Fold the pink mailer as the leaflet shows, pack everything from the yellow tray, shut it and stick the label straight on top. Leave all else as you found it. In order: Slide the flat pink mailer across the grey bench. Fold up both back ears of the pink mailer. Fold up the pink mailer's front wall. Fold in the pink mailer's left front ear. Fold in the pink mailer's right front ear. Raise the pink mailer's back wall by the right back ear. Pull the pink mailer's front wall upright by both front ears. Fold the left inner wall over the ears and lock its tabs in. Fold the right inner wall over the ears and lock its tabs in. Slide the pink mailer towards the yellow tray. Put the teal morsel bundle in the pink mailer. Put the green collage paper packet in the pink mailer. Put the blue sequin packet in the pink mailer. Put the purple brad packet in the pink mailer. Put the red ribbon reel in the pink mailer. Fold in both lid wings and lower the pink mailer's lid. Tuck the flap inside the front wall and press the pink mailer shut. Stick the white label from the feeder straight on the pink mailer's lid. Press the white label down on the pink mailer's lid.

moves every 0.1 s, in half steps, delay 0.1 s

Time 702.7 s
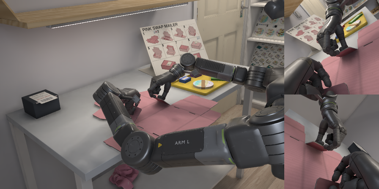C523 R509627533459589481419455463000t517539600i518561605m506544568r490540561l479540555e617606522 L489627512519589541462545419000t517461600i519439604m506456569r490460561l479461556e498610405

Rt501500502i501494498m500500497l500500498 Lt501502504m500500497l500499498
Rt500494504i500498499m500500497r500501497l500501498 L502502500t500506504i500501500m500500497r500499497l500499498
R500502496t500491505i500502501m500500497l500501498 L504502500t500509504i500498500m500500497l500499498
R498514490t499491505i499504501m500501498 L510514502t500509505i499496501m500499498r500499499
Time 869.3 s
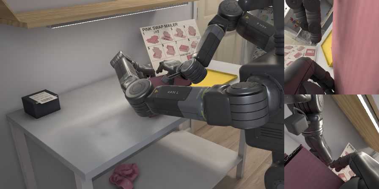C523 R520603532483580558459441570092t516493625i523599626m507600626r490545557l478541551e585540537 L502619559508593536419527448000t515458624i524450625m506450625r490459560l478460554e498590458

Rl500501500
Rr500499499
hold
hold
hold
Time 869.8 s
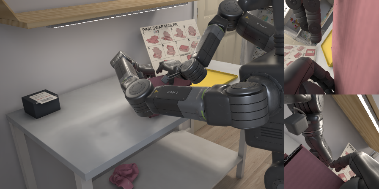C523 R520603532483580558459441570092t516494625i523599626m507600626r490544557l478542551e585540537 L502619559508593536419527448000t515458624i524450625m506450625r490459560l478460554e498590458

hold
hold
hold
hold
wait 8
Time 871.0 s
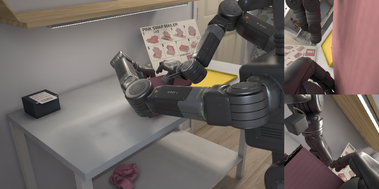C523 R520603532483580558459441570091t516494625i523599626m507600626r490544557l478542551e585540537 L502619559508593536419527448000t515458624i524450625m506450625r490459560l478460554e498590458

hold
hold
hold
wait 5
Rt499512501i500499500m500499499
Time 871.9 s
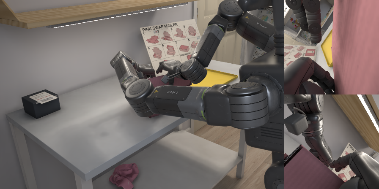C523 R520603532483580558459441570090t516496625i523599626m507600626r490544557l478542551e585540537 L502619559508593536419527448000t515458624i524450625m506450625r490459560l478460554e498590458

Rt499510501i500499500m500499500
Rt499504500i500501500m500501500r500499500l501499501
Rt500504500i500501500m499500500r500498502l501499502
Rt500504500
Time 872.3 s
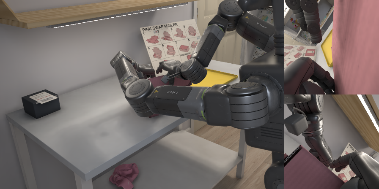C523 R520603532483580557460441570086t515500625i523600626m506600626r490543557l478541552e585540537 L502619559508593536419527448000t515458624i524450625m506450625r490459560l478460554e498590458

Ri500499500r500499502l501499502
hold
Rr500500502
Rt500505500i500499500m501499500l500500501
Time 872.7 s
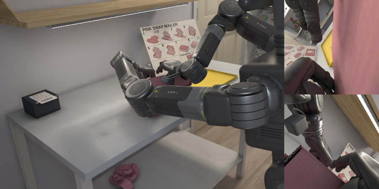C523 R520603532483580558460441570083t515500625i523598626m506599626r490542559l479540554e585540537 L502619559508593536419527448000t515458624i524450625m506450625r490459560l478460554e498590458

hold
R500500504498500500500
R500500506490498498500t500506501i500499500m500498500
R500502508482498499500r500499501
R500504510476496497500
R500508510474496497500t501505500
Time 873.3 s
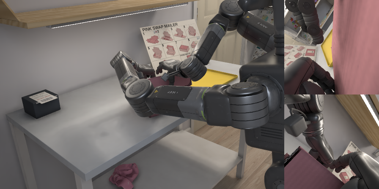C523 R520603532483584551458447574081t515501625i523596626m507597626r490542559l478540554e588540540 L502619558508593536419527448000t515458624i524450625m506450625r490459560l478460554e498590458

R500506510474496497500l501500501e533506533
R500508510472496497500r500500502e533506531
R498506510470496497500t500506500i500499500m500499500
R500506510472496497500
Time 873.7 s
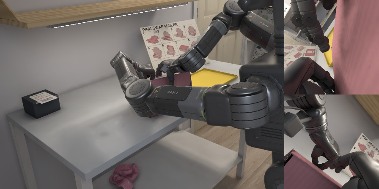C523 R519605533485593534455463581081t515501625i523596626m506597626r490541559l479540555e594541546 L502619559508593536419527448000t515458624i524450625m506450625r490459560l478460554e498589458

Ri500499500
Rt500506501i500499500m500498500
Rt500506500
R500498500500500500500t500508501i500498500m500498500
